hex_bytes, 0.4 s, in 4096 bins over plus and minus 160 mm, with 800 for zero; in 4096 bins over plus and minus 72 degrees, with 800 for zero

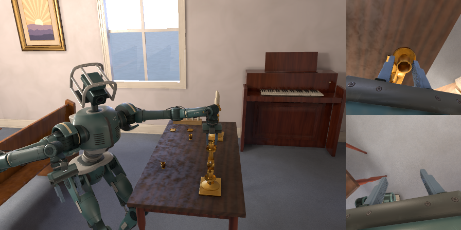R -453 701 971, 31 91 -27, -64 -1 -77, 73. L 212 727 1487, 0 100 0, 99 0 -10, 39. Base. Camera 930, -1 34 94, 100 3 0

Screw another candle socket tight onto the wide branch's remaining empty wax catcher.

8008008008008008005638008008008008017F7FE0800800800
